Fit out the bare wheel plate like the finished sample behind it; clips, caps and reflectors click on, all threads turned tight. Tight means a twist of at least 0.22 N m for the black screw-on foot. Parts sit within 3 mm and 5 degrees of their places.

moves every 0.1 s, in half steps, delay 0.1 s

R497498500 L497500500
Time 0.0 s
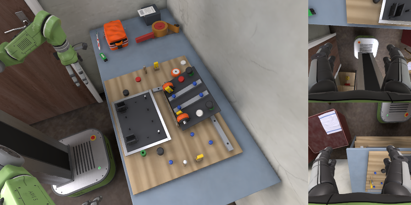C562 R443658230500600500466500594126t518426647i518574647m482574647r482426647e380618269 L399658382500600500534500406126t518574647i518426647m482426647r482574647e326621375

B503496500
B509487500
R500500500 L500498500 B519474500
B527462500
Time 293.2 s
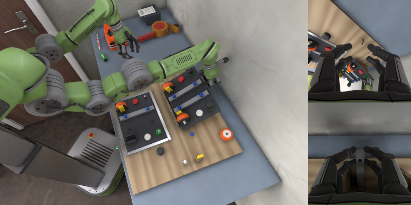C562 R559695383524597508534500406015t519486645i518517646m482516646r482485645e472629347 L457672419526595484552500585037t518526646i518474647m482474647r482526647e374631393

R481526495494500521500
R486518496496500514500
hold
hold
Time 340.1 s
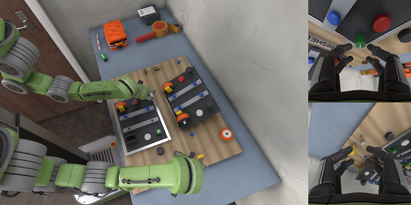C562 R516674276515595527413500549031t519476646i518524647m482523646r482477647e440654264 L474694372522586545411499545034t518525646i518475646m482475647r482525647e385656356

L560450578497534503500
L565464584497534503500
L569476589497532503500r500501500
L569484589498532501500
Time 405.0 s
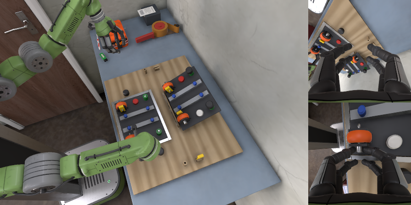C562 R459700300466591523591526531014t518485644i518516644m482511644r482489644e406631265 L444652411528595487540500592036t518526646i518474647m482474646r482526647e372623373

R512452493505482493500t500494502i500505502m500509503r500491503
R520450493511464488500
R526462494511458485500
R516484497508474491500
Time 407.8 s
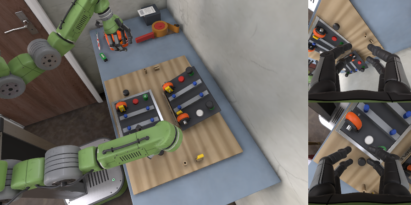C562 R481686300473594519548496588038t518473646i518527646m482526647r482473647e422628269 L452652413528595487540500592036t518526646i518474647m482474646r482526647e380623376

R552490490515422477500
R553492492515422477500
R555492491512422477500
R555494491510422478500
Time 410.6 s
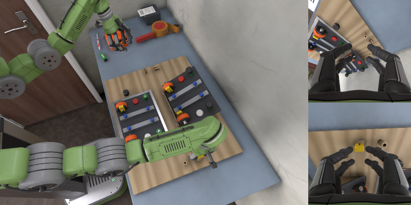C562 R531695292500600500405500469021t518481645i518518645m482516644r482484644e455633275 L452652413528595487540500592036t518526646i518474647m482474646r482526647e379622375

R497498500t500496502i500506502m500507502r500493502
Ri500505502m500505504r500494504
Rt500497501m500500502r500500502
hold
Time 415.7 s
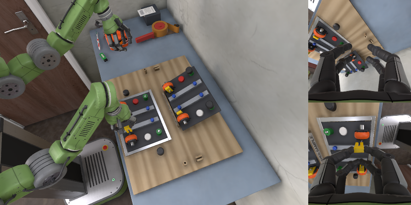C562 R453678320503600502405503468017t518482645i518515645m482504646r482495646e399646271 L452652413528595487540500592036t518526646i518474647m482474646r482526647e380622376

R496514498
hold
R499498498
hold
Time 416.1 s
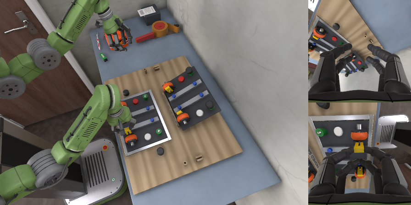C562 R452681320501600501405501468017t518482645i518515645m482504646r482495646e399646271 L452652413528595487540500592036t518526646i518474647m482474646r482526647e380622376

hold
hold
hold
R499506498
R499514498
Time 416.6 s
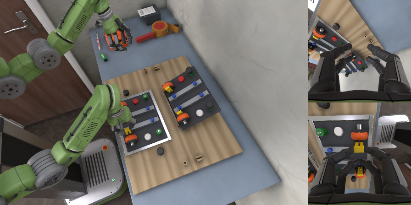C562 R452681320501600501405501468017t518482645i518515645m482504646r482495646e399646271 L452652413528595487540500592036t518526646i518474647m482474646r482526647e380622376

R499518496
R499518496e497508497
R499520496e496504495
R497520497e496504495
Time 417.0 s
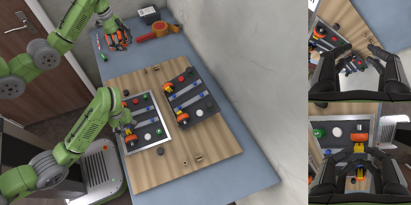C562 R453685320501600501405501468017t518482645i518515645m482504646r482495646e398648270 L452652413528595487540500592036t518526646i518474647m482474646r482526647e380622376

R499514498
hold
hold
hold
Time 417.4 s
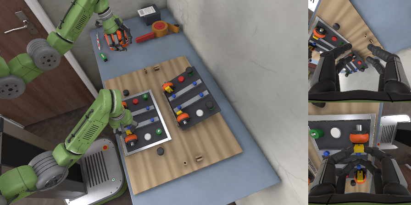C562 R453687320501600501405501468017t518482645i518515645m482504646r482495646e398649270 L452652413528595487540500592036t518526646i518474647m482474646r482526647e380622376

R499510498
R497520500
R497522500e499508498
R499516498e499502498
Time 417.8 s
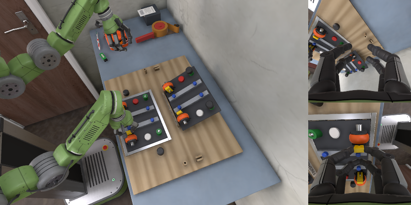C562 R452690320501600501405501468017t518482645i518515645m482504646r482495646e398651270 L452652413528595487540500592036t518526646i518474647m482474646r482526647e380622376

R499508498e500498500
Re501500502
hold
hold
Rt500513495i500481492m500480489r500520489
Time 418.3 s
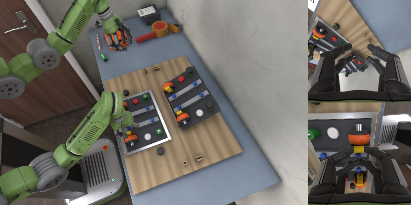C562 R452692320501600501405501468017t518482645i518515645m482504646r482495646e397651269 L452652413528595487540500592036t518526646i518474647m482474646r482526647e380622376

Rt500501500i500499500m500499500r500501500
Rt500499500i500501500m500501500r500499500
Rt500499500i500501500m500501500r500499500
Rt500498499i500501499m500501499r500499499
Rt500498499i500502499m500502499r500498499
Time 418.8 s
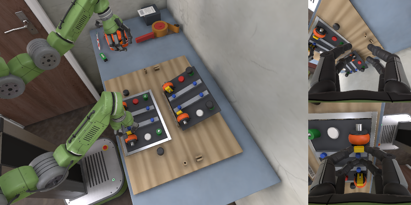C562 R452692320501600501405501468022t518480646i518518646m482507647r482492646e397651269 L452652413528595487540500592036t518526646i518474647m482474646r482526647e380622376

Rt500492500i500507500m500510500r500489500
Rt500493501i500507501m500516500r500485500
Rt500496501i500504501r500487501
Rt500501501i500501501
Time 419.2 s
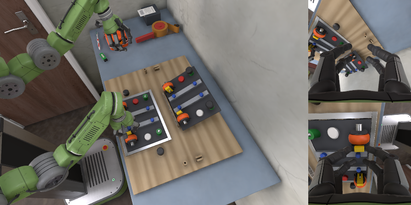C562 R452692320501600501405501468035t518472646i518524646m482518646r482481646e397651269 L452652413528595487540500592036t518526646i518474647m482474646r482526647e380622376

R499488498t500503501
R499470498t500503500
R499464498t500504500i500495500m500496500r500505500
R499478498498500501500t500505500
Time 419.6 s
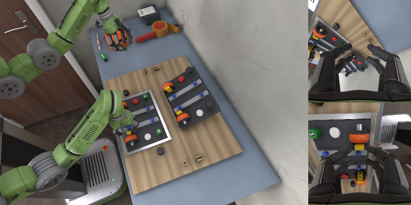C562 R453688320501600501405501468033t518475647i518524647m482523646r482477647e397649270 L452652413528595487540500592036t518526646i518474647m482474646r482526647e380622376

R499492498497500503500t500505500i500495500r500505500
R502498499t500505500i500495500m500496500r500505500
Rt500505500i500495500m500496500r500505500
Rt500505500i500495500r500505500
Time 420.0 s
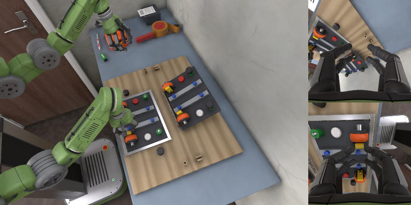C562 R453686320500600500405500468018t518482647i518517647m482517646r482484647e398647270 L452652413528595487540500592036t518526646i518474647m482474646r482526647e380622376

Rt500505500i500495500m500496501r500505500
R497502500t500505500i500495500m500496501r500505500
Rt500505500i500495500m500496500r500505500
Rt500505500i500495500m500494500r500505500
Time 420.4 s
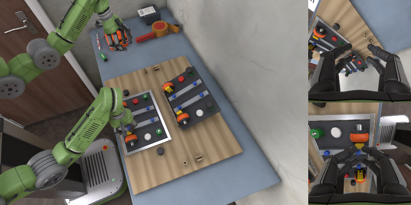C562 R453687320500600500405500468008t518488647i518512647m482514647r482489647e398647270 L452652413528595487540500592036t518526646i518474647m482474646r482526647e380622376

R500504497t500505500i500495500m500494500r500505500
R499510496t500505500i500495500m500495500r500505500
R497516497t500502500i500498500r500501500
R497520497t500512494i500483491m500482491r500517491
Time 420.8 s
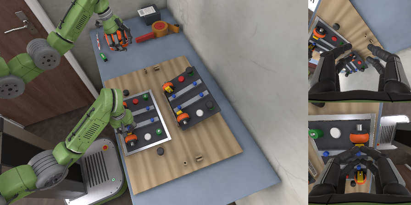C562 R453688320500600500405500468000t518493647i518507647m482508647r482494647e398648270 L452652413528595487540500592036t518526646i518474647m482474646r482526647e380622376

R496524498t500518490i500474485m500473485r500527484
R496532495t500531479i500459468m500458467r500542466
R495534497t500540466i500448446m500448445r500552444
R495536497
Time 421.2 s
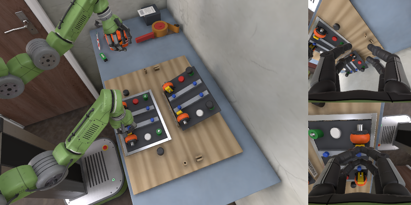C562 R453689320502600500405502468000t518496645i518505645m482506646r482496646e398649270 L451651413529595487540500592036t518526646i518474647m482474646r482526647e380622376

R493536495i500449448
Rt500538468
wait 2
R493518495
R493502495
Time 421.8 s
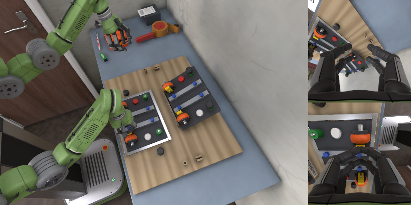C562 R453689320502600499405502468000t519497644i518505644m482505646r482497645e398649270 L451652413529595487540500592036t518526646i518474647m482474646r482526647e380622376

R497486497
R496472498
R496472498
hold
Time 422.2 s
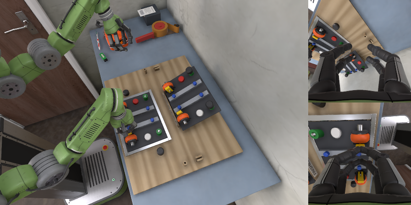C562 R453687320500600500405500468000t519497644i518505644m482505646r482497645e398647270 L452652413528595487540500592036t518526646i518474647m482474646r482526647e380622376

hold
hold
hold
hold
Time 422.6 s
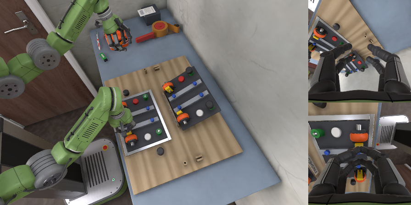C562 R452685320500600500405500468000t519497644i518505644m482505646r482497645e398646270 L452652413528595487540500592036t518526646i518474647m482474646r482526647e380622376

R532494479500508500500t500537469i500450449m500450447r500549446
R566490458500516500500t500525480i500461467m500461465r500538465
R587500445502520499500t500499496i500492493m500492491r500507491
R590516443499518498500t500478502i500519502m500519501r500479501
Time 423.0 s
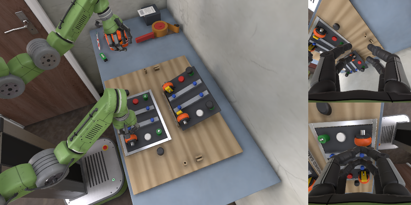C562 R461684315499600500403499474000t519496644i518505644m482506645r482497645e403646271 L452651413529595487540500592036t518526646i518474647m482474646r482526647e380622376

R590526443499518498500t500477502i500524503m500523502r500475502
R588528443499518498500t500483503r500478504
R582534445500518497500i500510501m500510501r500489501
R576536450500516497500t500500501m500502501r500497501
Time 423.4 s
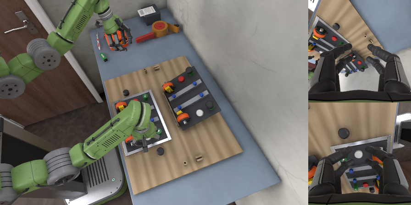C562 R477689305499600500401499485034t519474646i518524646m482525646r482476646e411647272 L452652413528595487540500592036t518526646i518474647m482474646r482526647e380622376

R556536464500510497500r500501500
R535532476500506497500m500499500r500501500
R514522488t500501500i500499500r500501500
Rm500499500r500501500
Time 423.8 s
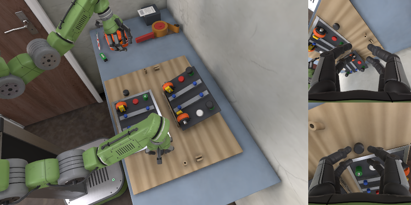C562 R490697297499600500400499494037t519474647i518527646m482527647r482473647e419650272 L452652413528595487540500592036t518526646i518474647m482474646r482526647e379622375

hold
Rr500501500
Rt500501500i500499500m500499500r500501500
hold
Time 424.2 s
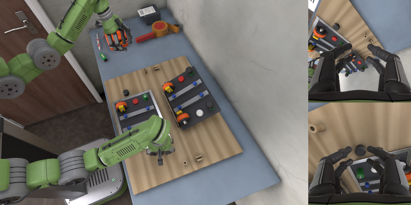C562 R490697297500600500400500494035t519474647i518526646m482526647r482474646e418650271 L452652413528595487540500592036t518526646i518474647m482474646r482526647e379622375

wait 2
R496518498t500504500i500496500m500495500r500504500
R493534498500498500500t500506499i500492498m500491498r500508498
R493540498t500501500i500499500m500498500r500502500
R499528498t500504499i500495499m500494499r500505499
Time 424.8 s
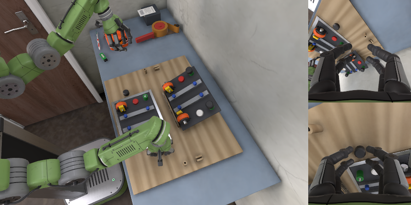C562 R489701297500600500400500494027t519478646i518522646m482521646r482478646e418652271 L452652413528595487540500592036t518526646i518474647m482474646r482526647e379622375

R500516500t500511496i500485495m500485494r500515495
Rt500502499i500497499m500496499r500503499
Rt500496502i500505502m500506502r500495502
Rt500499501i500501501m500502501r500499501
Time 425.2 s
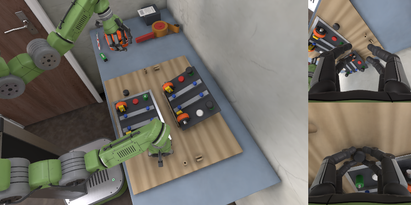C562 R490705297500600500400500493016t519483645i518515644m482514644r482485644e417653271 L452652413528595487540500592036t518526646i518474647m482474646r482526647e379622375

Rt500510497i500486495m500487495r500514495
Rt500519492i500473488m500473488r500527488
Rt500519491i500473486m500473486r500527486
Ri500476488m500477488r500525487
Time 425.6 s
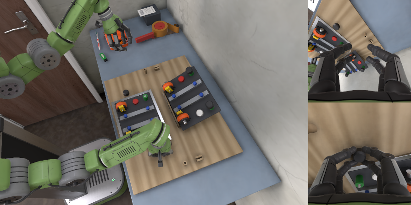C562 R489705297500600500400500493009t519486644i518512644m482511644r482487644e417653271 L452652413528595487540500592036t518526646i518474647m482474646r482526647e379622375

hold
Rt499515493m500478489
hold
hold
R499490498
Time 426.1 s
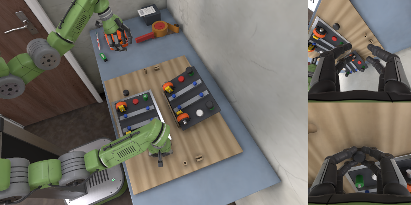C562 R489705297500600500400500493008t519487644i518511644m482510644r482488644e417653271 L452652413528595487540500592036t518526646i518474647m482474646r482526647e379622375

R499480498
R499468498
R497462500
R497470500
